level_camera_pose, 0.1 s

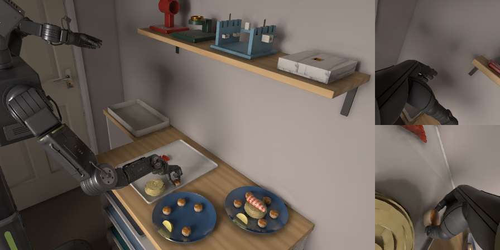R -31 882 1005, 40 91 -13, 49 -9 87, 19, tips 12 16 105, 13 59 106, 6 37 59, -8 34 53, -18 33 48. L -411 298 1287, 93 36 8, 13 -11 -99, 81, tips 13 10 103, 18 -89 104, 3 -89 105, -11 -90 102, -24 -88 86. Base. Camera 903, 1 49 87, 100 -3 0
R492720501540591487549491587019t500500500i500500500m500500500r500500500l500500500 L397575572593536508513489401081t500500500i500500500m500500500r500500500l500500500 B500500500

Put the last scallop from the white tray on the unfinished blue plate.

R492720501540591487549491587004t500507499i501494499m500500498r500500499l500500499
